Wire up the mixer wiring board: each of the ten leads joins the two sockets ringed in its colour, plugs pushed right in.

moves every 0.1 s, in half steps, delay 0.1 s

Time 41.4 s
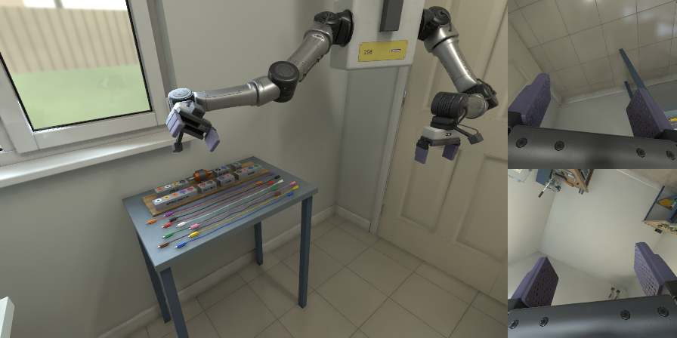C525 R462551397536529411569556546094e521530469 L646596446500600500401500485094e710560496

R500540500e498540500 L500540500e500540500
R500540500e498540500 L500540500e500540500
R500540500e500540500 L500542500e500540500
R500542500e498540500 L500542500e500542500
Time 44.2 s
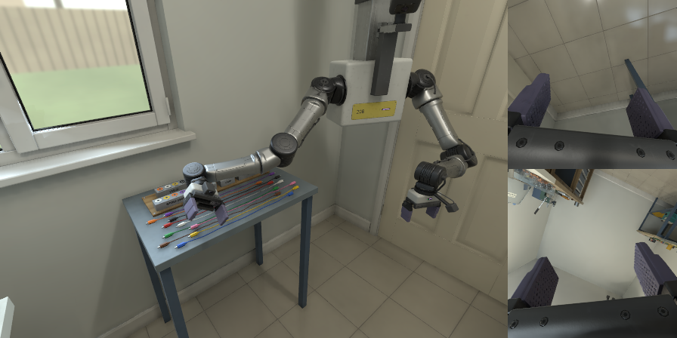C525 R462609397536529411569556546094e521589468 L646654446500600500401500485094e710619496

R500506500 Le500506500
hold
L500502500
hold
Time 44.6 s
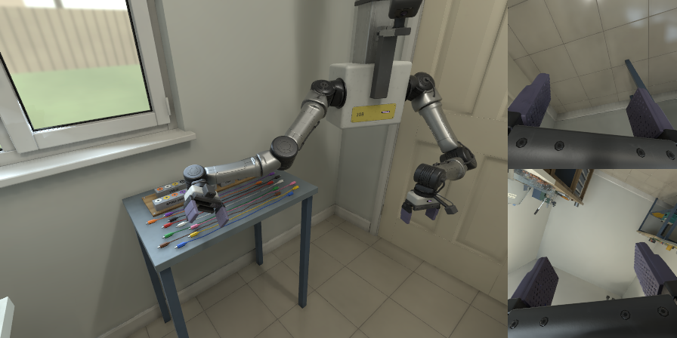C525 R462610397536529411569556546094e521590468 L646655446500600500401500485094e710620496

hold
R487496511491518487460
R474492522482536476460
R465496533478548472460
R459500539478552472460
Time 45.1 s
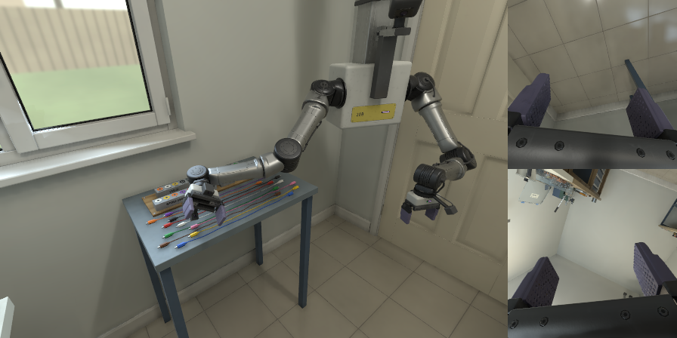C525 R458609401519515403583550524084e528593466 L646655446500600500401500485094e710620496

R452502546480556474460
R449504554484560477460
R447506562488562479460e542488473
R444510568492562479461e536482475
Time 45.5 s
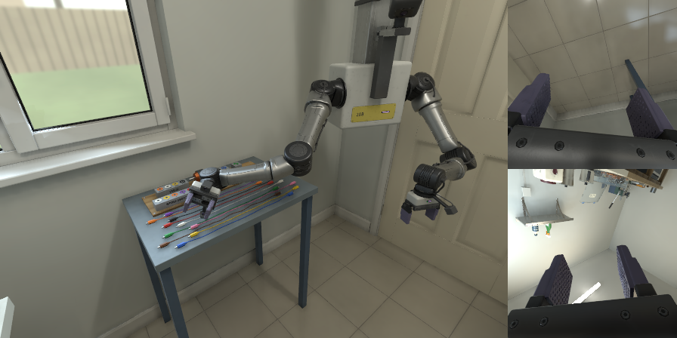C525 R447610413478503402592535481048e537593461 L646655446500600500401500485094e710620496

R444512572498562478500e528474474
R446514574504562476500
R447514578506560472500
R451516578509558469500
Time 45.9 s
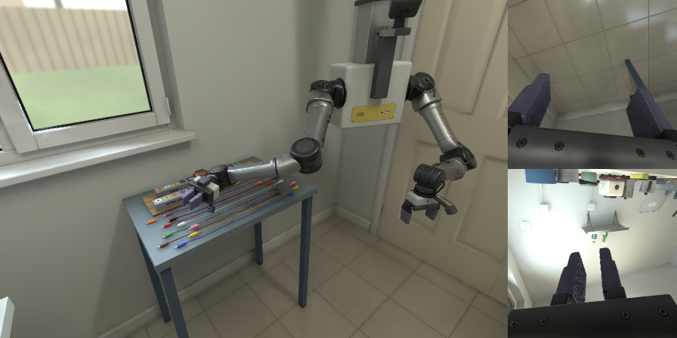C525 R436613428440511421580520443018e542587456 L646655446500600500401500485094e710620496

R453518580511556467500
R457522581511554463500
R461526581509552461500
R463532581507550460500
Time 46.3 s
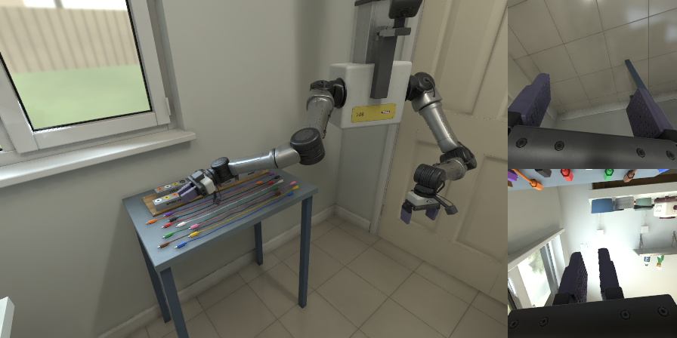C525 R427618445421535450555507417018e540574453 L646655446500600500401500485094e710620496

R464540575507542464500
R466548565505532468500
R472548544502518482500
R478540520501508494500
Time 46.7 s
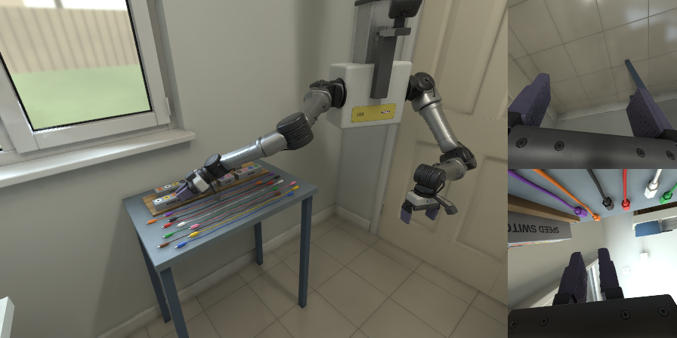C525 R420627458420552470535500406018e528565456 L646655446500600500401500485094e710620496

R490526505
hold
R500500500
hold
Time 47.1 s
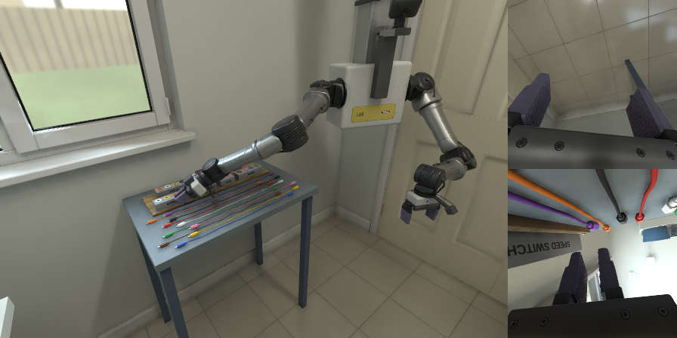C525 R419630459420553471534500406018e526567457 L646655446500600500401500485094e710620496

hold
hold
R481512492500500500495
R463524485500502500500
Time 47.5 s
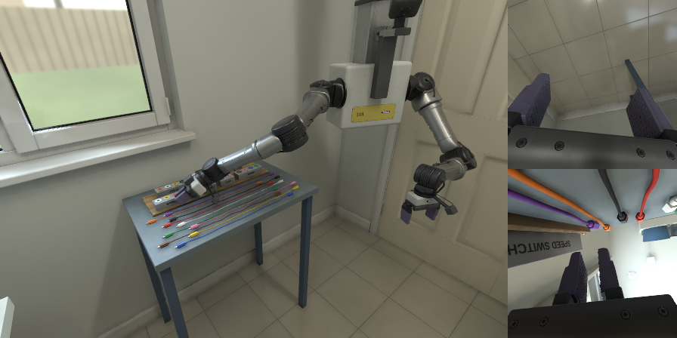C525 R418631458420553471534500406018e525568458 L646655446500600500401500485094e710620496

R457530486500504500500
R465530487
R481528492
R492524495
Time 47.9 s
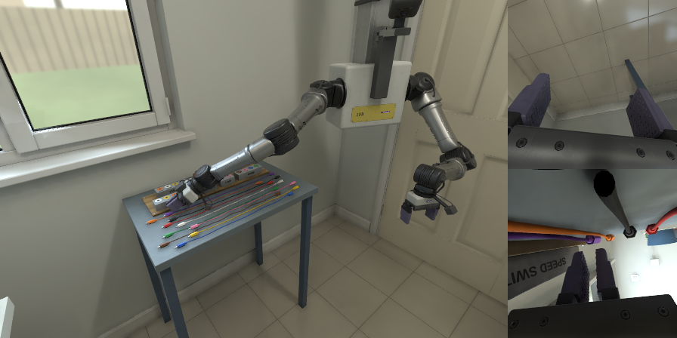C525 R410637456420553473532500405013e519573463 L646655446500600500401500485094e710620496

R498518498
R500512500
R500506500
hold
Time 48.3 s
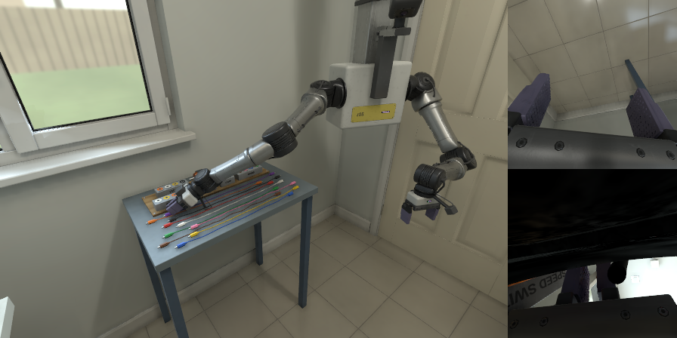C525 R410639456420553472532500405013e519575464 L646655446500600500401500485094e710620496

hold
R500504500500500500488
hold
hold
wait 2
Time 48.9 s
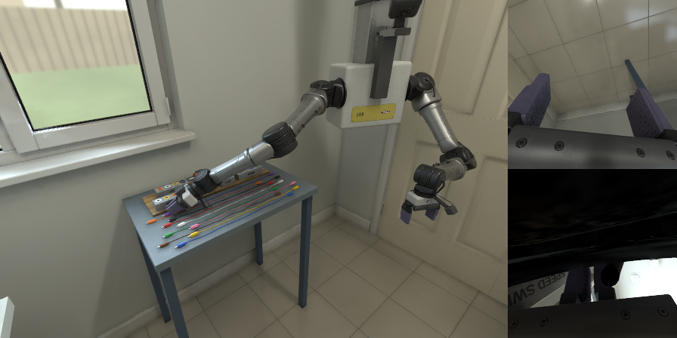C525 R410639455420553472532499405006e519575464 L646655446500600500401500485094e710620496

hold
hold
hold
R505482508
R511456513502500498500
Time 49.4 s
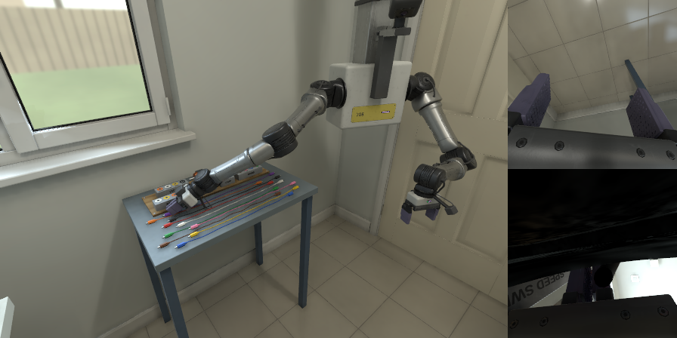C525 R411638456420553472532499405005e519574463 L646655446500600500401500485094e710620496

R523428512502494494500
R532414507505484490500
R542422498509466483500
R549438492514450475500 L500500500
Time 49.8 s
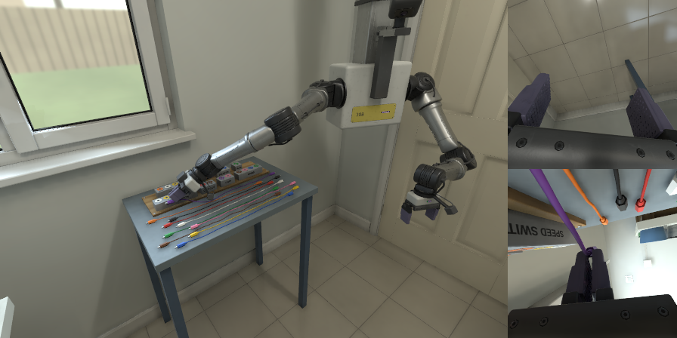C525 R417622457427559465544500410005e520555459 L646655446500600500401500485094e710620496

R553454494518442471500
R554464499523440470500
R554472505526438474500
R551476510530438476500
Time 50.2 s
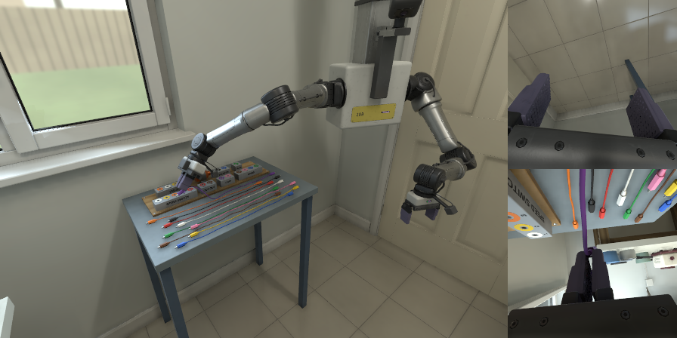C525 R428614456459577452577501436005e518542461 L646655446500600500401500485094e710620496

R547480518532438481500
R542482524533438485500
R536484531535438489500
R529486537535438493500
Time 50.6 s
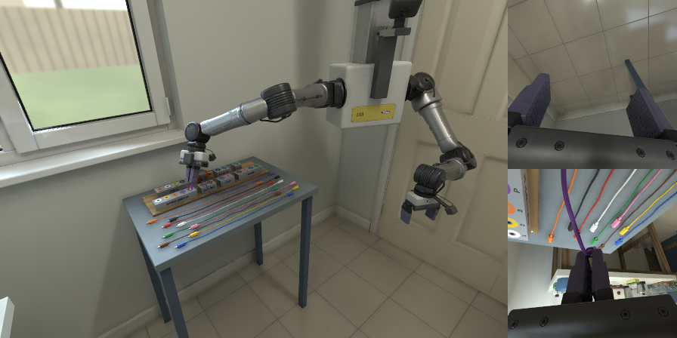C525 R437610461488591460597502475005e518542461 L646655446500600500401500485094e710620496

R521490540536438497500
R515492541536440501500
R507494541536440505500
R498496542535440509500
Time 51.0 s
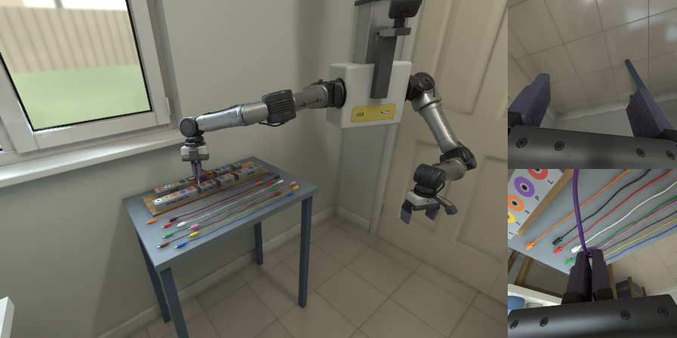C525 R440608470500599483598503520005e518547460 L646655446500600500401500485094e710620496

R489498539533440513500
R481500537531440517500e511524493
R475502532528440520500
R470504528526440524500
